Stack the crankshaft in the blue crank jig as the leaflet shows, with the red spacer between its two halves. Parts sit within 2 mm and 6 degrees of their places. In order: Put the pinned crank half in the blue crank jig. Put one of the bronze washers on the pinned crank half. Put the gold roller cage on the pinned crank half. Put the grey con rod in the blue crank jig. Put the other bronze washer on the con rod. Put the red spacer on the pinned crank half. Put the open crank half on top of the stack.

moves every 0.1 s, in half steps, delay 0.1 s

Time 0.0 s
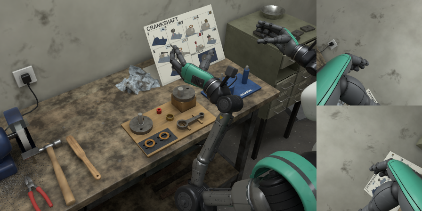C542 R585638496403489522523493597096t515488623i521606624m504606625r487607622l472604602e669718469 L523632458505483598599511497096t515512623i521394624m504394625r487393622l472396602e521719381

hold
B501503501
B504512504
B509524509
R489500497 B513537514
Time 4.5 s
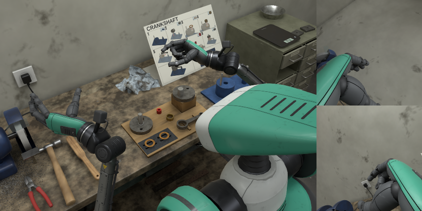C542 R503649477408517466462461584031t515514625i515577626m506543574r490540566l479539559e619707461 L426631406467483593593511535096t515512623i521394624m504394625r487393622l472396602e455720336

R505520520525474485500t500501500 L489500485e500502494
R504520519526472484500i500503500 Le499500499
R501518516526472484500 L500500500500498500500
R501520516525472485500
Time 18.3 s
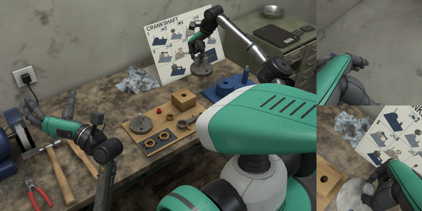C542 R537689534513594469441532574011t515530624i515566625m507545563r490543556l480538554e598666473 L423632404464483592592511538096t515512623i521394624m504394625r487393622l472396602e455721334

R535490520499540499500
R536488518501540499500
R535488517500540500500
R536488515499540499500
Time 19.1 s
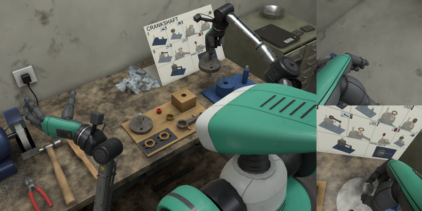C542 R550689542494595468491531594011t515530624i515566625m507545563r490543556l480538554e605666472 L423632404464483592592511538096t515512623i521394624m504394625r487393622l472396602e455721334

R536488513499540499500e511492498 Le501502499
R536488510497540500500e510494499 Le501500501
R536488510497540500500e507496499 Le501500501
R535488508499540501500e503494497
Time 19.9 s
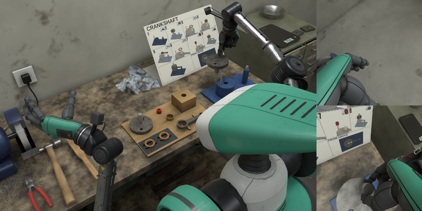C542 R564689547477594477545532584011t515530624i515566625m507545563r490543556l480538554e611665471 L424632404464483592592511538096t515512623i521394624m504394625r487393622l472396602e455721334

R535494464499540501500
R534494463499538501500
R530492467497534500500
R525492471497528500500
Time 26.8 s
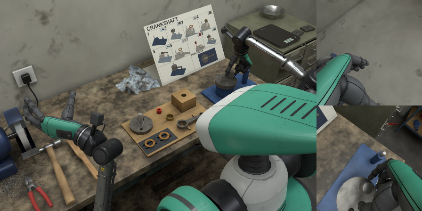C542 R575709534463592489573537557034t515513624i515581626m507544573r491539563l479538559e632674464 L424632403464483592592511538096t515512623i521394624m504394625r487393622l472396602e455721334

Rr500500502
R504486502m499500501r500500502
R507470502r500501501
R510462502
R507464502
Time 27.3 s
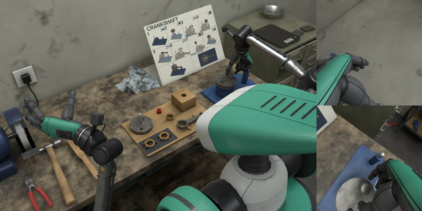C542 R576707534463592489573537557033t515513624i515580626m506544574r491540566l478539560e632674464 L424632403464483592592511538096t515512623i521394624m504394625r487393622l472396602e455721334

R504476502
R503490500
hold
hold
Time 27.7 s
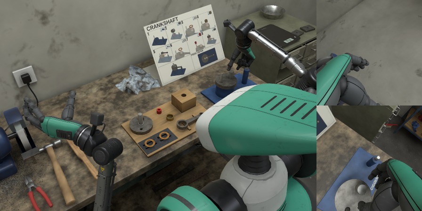C542 R577702534463592489573537557033t515513624i515580626m506544574r491540566l478539560e632673464 L423632403464483592592511538096t515512623i521394624m504394625r487393622l472396602e455721334

hold
hold
R499500501
R500500503
R500500503
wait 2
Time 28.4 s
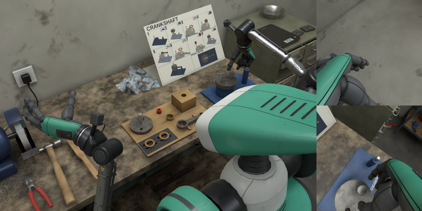C542 R577702535463592489573537557033t515513624i515580626m506544574r491540566l478539560e631673464 L424632403464483592592511538096t515512623i521394624m504394625r487393622l472396602e455721334

hold
Rt500498500i500502500
Rt500491501i500510501
Rt500482500i500517500
Rt501481499i501517499
Rt500484498i500515497
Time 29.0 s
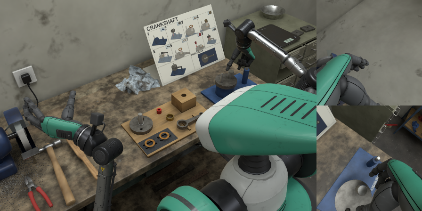C542 R577702535463592489573537557053t515500625i515594626m506544574r491540566l478539560e631673464 L424632403464483592592511538096t515512623i521394624m504394625r487393622l472396602e455721334

hold
Rt500496499i500504499
hold
hold
R504486496503496500500t500506502i500498501
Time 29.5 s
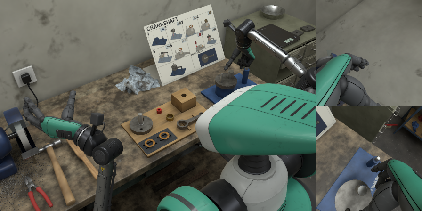C542 R577702535463592489573537557071t515488623i515606624m506544574r491540566l478539560e631673464 L424632403464483592592511538096t515512623i521394624m504394625r487393622l472396602e455721334

R505476487503490500500t500512502i500493502
R477478464506480500500t500515500i500489501
R444490443510472499500i500488501
R421498429511466498500t500507494i499489494
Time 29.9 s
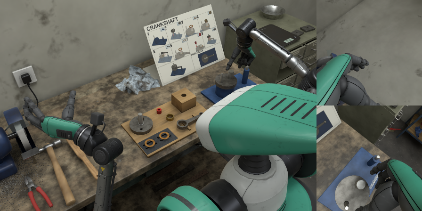C542 R575699530464592488567535565052t515502625i515596626m506544574r491540566l478539560e633673463 L424631403464483592592511538096t515512623i521394624m504394625r487393622l472396602e455721334

R415500426511466498500t500509488i499488487
R415500426511464498500t501510487i500490487
R416498425510464499500t501507499i501494499m501500499r500500499l501500499e486496508
R416498425510464499500t500500498i500500498m501500500r499500500l501500500e484496509
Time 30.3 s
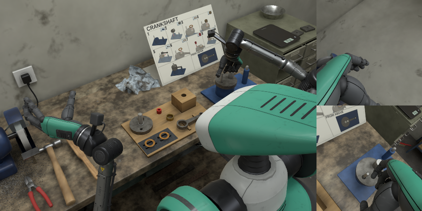C542 R558699515469594488549527583033t516514612i515580613m506544574r491540566l478539560e634673463 L423632403464483592592511538096t515512623i521394624m504394625r487393622l472396602e455721334

R416498425511464498500t500502496i501498498
R416500425511464498500t500509493i501491496m500500498r500500498l500501498
R416500425510464499500t501515494i502485496m500500497r500500497l500500497
R416500425510464499500t499497501i499503500m500500501r500500501l500500501
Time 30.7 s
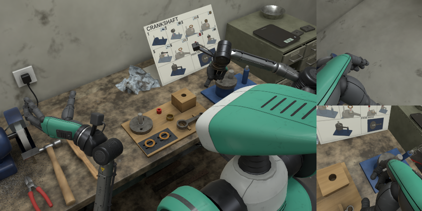C542 R541699500473596489527519594023t516520609i516574612m507544573r490540564l479539558e628673466 L423632403464483592592511538096t515512623i521394624m504394625r487393622l472396602e455721334

R416498425513464499500t500492499i500508497r500500502l500500502e450498519
R416498425513464499500t500491500i499509498e444496519
R416498425510464499500r500500501e437498518
R416502425510464499500e430500516
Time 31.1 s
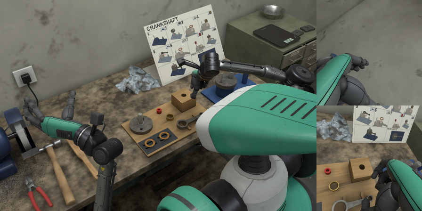C542 R523698484477597491502510599030t516516608i516578609m507544575r490540566l478539560e618673470 L424631403464483592592511538096t515512623i521394624m504394625r487393622l472396602e455721334

R416504425513464499500e430500513
R421520426513464499500e433508510
R425538434510464499500e436512505
R440566447510468499500e456524503
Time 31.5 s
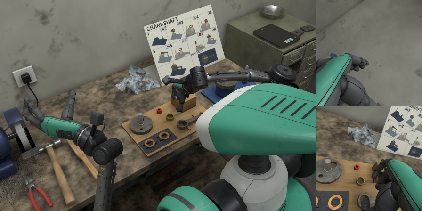C542 R507701469481598493477502597031t516515608i516579609m507544575r490540566l479539560e603674473 L423632403464483592592511538096t515512623i521394624m504394625r487393622l472396602e455720334

R456584464508474500500e475532499
R475598479506480500500e494540497
R488596492504486502500e504536496
R497578497503492500500e509532497
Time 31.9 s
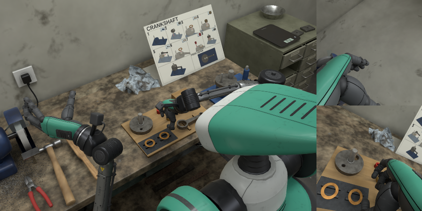C542 R498718462483598495460497592031t516515608i516579609m507544575r490540566l479539560e597679473 L423631403464483592592511538096t515512623i521394624m504394625r487393622l472396602e455721334

R500556500501496501500e509524497
R501528501
R501510501
R501498501500500500500
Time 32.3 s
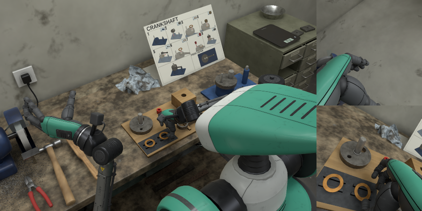C542 R498729462483598496458496590031t516515608i516579609m507544575r490540566l479539560e598684472 L423631403464483592592511538096t515512623i521394624m504394625r487393622l472396602e455721334

R500498500
hold
R500504500
R499508499
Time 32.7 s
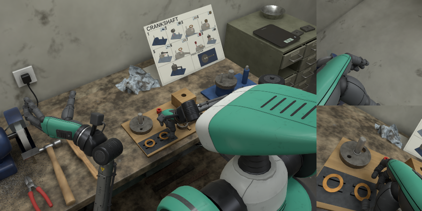C542 R498728462483598496457496590031t516515608i516579609m507544575r490540566l479539560e598684472 L423632403464483592592511538096t515512623i521394624m504394625r487393622l472396602e455721334

R500512497
R500512497
R500512497
R500512497
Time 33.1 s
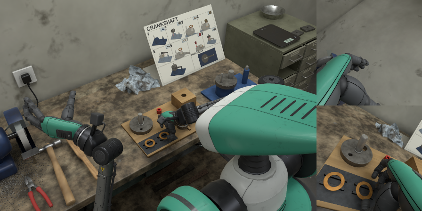C542 R498731462483598496458496590031t516515608i516579609m507544575r490540566l479539560e598685472 L423632403464483592592511538096t515512623i521394624m504394625r487393622l472396602e455721334

R500512497
R500510497
R499510499
R499512499
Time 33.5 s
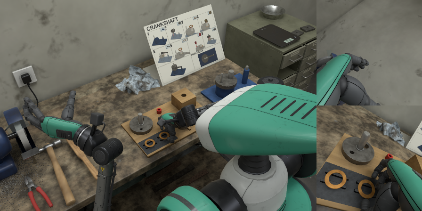C542 R498733461483598496458496590031t516515608i516579609m507544575r490540566l479539560e598686472 L423632403464483592592511538096t515512623i521394624m504394625r487393622l472396602e455721334

R499512499
R499512499
R500510500
R500508500
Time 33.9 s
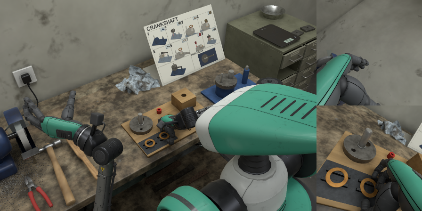C542 R498736461483598496458496590031t516515608i516579609m507544575r490540566l479539560e597688472 L424631403464483592592511538096t515512623i521394624m504394625r487393622l472396602e455721334

R500498500
hold
Rt499499500
hold
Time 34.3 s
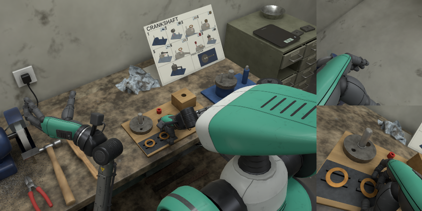C542 R498736461483598496458497590031t516515608i516579609m507544575r490540566l479539560e597688472 L423632403464483592592511538096t515512623i521394624m504394625r487393622l472396602e455721334

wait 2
R501498501t501505499i501495499
R503496500
hold
Rt501504500i501496500
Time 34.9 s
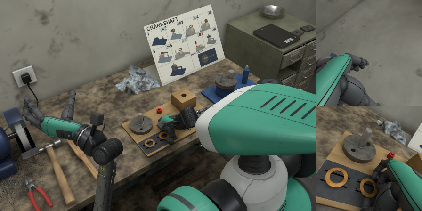C542 R498735461483598496458496590026t516518607i516575608m507544575r490540566l479539560e597688472 L423632403464483592592511538096t515512623i521394624m504394625r487393622l472396602e455721334

Rt500501499i500498499m500500499r500500499l500500499
Rt500500499i500498500r500501500l501500500
R500498500r500500499
Rt500501500i500497499m500500497r500500498l500500498
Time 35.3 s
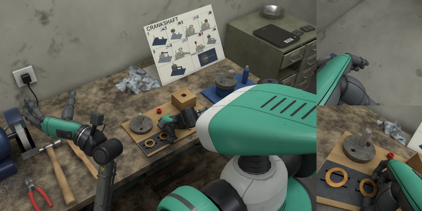C542 R498735461483598496458496590023t516520606i517572607m507544574r490540566l479539559e597688472 L423631403464483592592511538096t515512623i521394624m504394625r487393622l472396602e455721334

R500496500r500500497l500500497
Rt500502500i500497499m500500497r500500497
Rt500502500m500500497r500500497l501500498
R500498500m500500497l500501498
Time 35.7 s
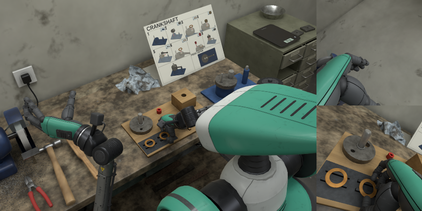C542 R498735461483598496458496590021t516521606i517571607m507544571r490540563l479539557e597687472 L423632403464483592592511538096t515512623i521394624m504394625r487393622l472396602e455721334

Rt500502499r500501498
Rl500501498
hold
hold
